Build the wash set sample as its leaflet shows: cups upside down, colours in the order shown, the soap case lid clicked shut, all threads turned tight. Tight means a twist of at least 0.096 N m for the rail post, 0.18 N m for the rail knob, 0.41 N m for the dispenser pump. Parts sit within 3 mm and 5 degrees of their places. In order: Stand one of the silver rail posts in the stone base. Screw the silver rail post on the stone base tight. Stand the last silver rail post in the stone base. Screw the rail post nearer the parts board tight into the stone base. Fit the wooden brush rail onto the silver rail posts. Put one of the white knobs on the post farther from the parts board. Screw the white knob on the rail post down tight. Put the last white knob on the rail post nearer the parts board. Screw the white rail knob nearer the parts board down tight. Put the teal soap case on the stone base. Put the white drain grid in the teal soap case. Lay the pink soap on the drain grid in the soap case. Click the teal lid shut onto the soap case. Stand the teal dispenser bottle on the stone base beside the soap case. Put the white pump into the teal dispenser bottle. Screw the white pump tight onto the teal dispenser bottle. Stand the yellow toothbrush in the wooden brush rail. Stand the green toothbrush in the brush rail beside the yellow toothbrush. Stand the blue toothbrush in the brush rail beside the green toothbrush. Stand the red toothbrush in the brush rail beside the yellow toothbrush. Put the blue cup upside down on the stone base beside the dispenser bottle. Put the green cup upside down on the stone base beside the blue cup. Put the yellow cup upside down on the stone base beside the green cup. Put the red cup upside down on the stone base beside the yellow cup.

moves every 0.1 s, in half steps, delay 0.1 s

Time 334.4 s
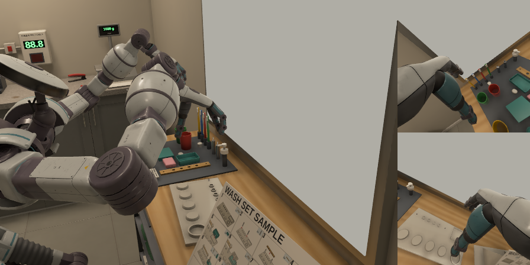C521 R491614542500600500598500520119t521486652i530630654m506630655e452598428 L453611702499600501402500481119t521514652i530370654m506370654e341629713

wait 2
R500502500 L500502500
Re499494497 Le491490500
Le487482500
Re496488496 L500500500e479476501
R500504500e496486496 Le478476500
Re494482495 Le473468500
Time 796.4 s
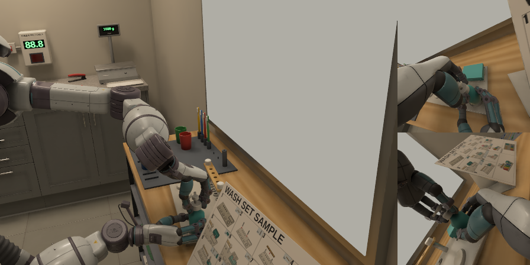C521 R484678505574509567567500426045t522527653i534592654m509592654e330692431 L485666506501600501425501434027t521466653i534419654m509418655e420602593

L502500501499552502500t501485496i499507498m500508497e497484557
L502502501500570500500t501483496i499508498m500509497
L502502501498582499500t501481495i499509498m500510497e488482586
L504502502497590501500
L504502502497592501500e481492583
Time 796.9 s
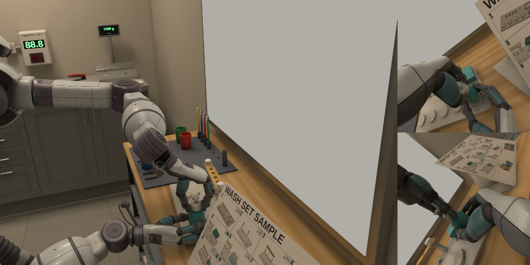C521 R485678505574509567567500426045t522527653i534592654m509592654e330692431 L485666506501600501402501480026t521466653i534420654m509418654e419598608

L504502502497590501500
L504502500497584501500e486480556
L504504500497576501500e491470538
L504504502496570503500
L504502502496564503500
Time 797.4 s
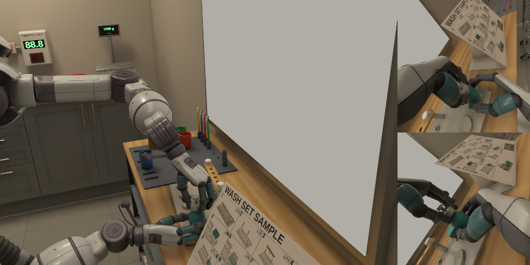C521 R485678505574509567567500426045t522527653i534592654m509592654e330692431 L485666506501600501418500557026t521466653i534421654m509419654e415592624

L503502499497560501500
L503504499497558501500
L503504499498558504500e501532485
L503504499498560504500e504524475
L501504498499562502500
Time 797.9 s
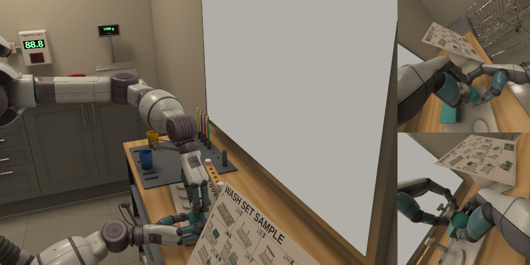C521 R485678505574509567567500426045t522527653i534592654m509592654e330692431 L485666506500600500461500592026t521466653i534421654m509419655e415596624

L501504498499568502500
L501504498499576502500e515530429
L500504496501584503500
L500504496501588503500
Rt500528493i498484497m500487497 L498504495501590503500
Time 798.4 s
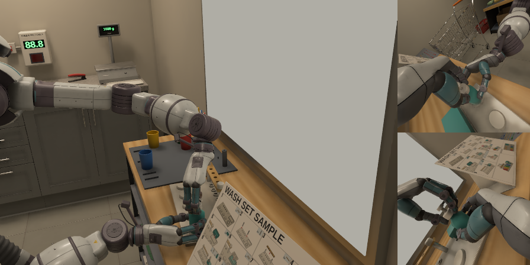C521 R485678505574509566567500426045t522527653i534592654m509592654e330692431 L485666507500600499527501596026t521466653i534420654m509419655e418603609

L497504496502592501500e514480355
L497504494504586502500
L497504494504578502500
L497504494504560502500
L496504495504540500500
